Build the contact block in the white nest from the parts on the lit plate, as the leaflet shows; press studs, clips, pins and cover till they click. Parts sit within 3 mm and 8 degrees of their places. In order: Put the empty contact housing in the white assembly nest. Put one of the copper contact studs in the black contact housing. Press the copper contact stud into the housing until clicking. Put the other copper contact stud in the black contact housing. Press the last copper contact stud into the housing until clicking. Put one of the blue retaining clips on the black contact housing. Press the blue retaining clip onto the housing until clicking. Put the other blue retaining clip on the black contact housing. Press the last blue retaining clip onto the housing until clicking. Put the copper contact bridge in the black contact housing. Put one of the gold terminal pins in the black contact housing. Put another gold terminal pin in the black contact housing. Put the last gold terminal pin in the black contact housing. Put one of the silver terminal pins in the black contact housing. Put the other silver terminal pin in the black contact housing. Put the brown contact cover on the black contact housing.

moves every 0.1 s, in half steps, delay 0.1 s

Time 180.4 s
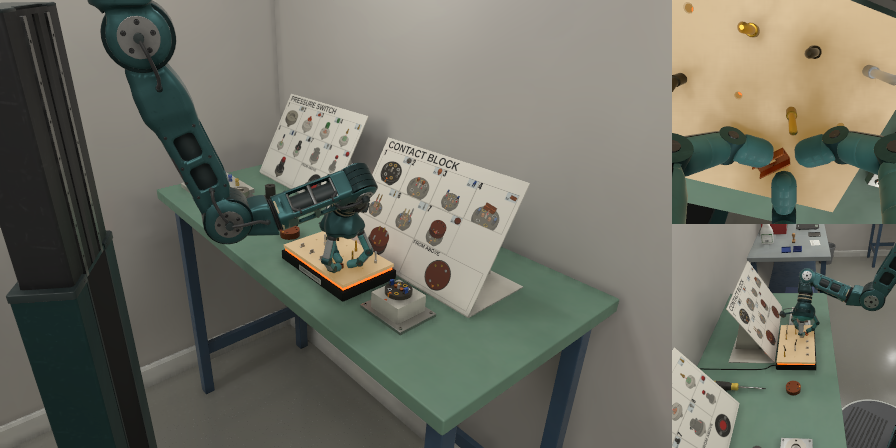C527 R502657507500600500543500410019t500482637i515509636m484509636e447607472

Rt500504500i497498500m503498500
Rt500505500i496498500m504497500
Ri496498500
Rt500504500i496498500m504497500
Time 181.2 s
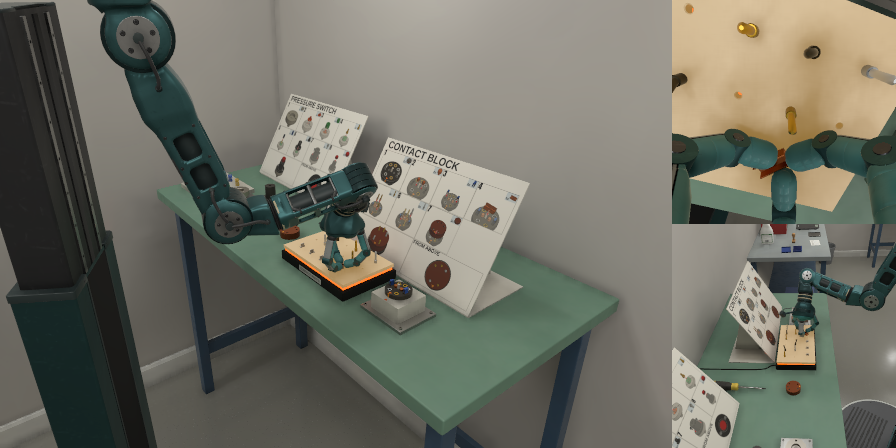C527 R502657507500600500543500410010t500485636i508505637m487508636e447607472

Ri496497500
Rt500502499i498499498m503498499
Rt500501500i499500500m500500501
hold
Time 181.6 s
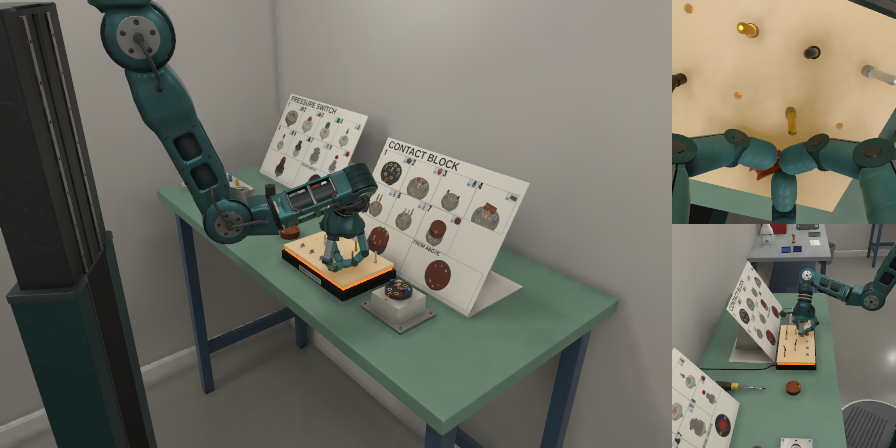C527 R502657507500600500543500410007t500485636i505503636m487507636e447607472

Rt500502499i497498498m502499498
Rt500504498i494497496m506497496
hold
hold
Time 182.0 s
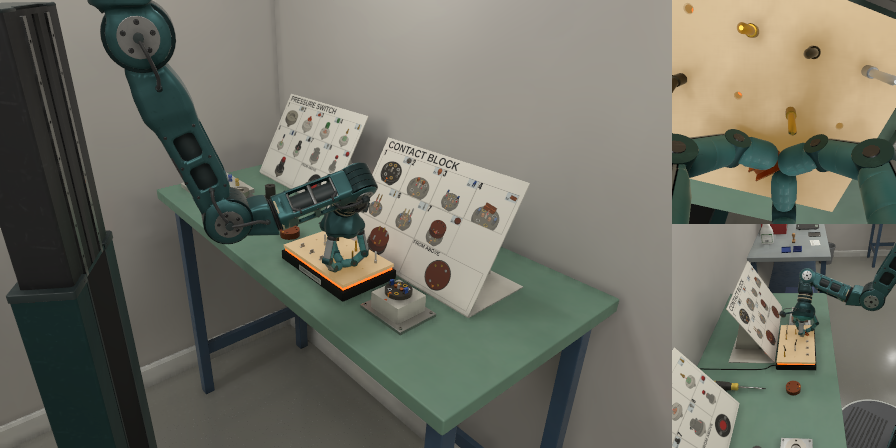C527 R502657507500600500543500410005t500486637i503502635m487508636e447607472

R500488500i497499499
R500474500500502500500t500503498i499499499m504497497
R505454495500510500500i499500500
R513446487500522500500
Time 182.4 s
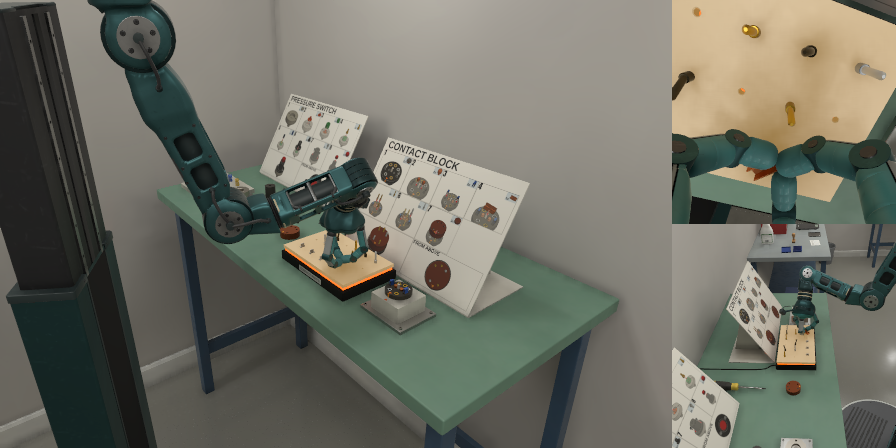C527 R502651507500600500540500408005t500486637i503501635m487507637e447607472

R528456471500530500500m504497497
R541474457500534500500i498499498m504497497
R549490449500536500500m505497497
R551498448500536500500
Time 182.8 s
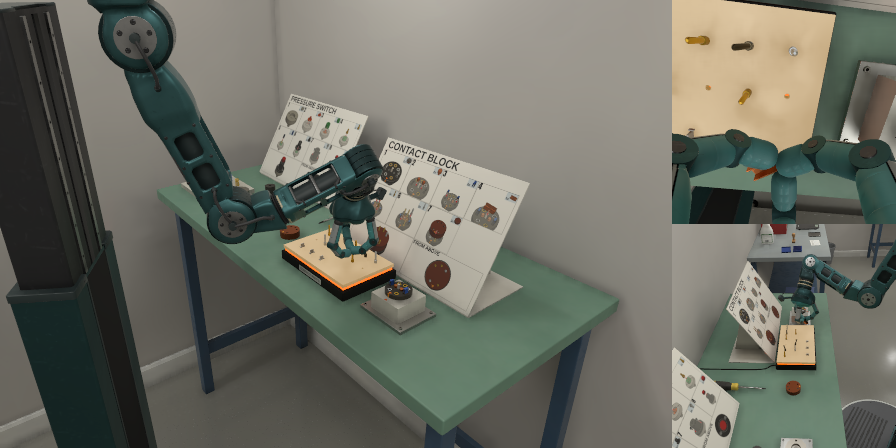C527 R510645499500600500518500402005t500486637i503501635m487507637e451606470

R551500448500536500500
R551500446500534500500t500504497i497499498m505497496
R551500446500534500500
R549500447498534499500
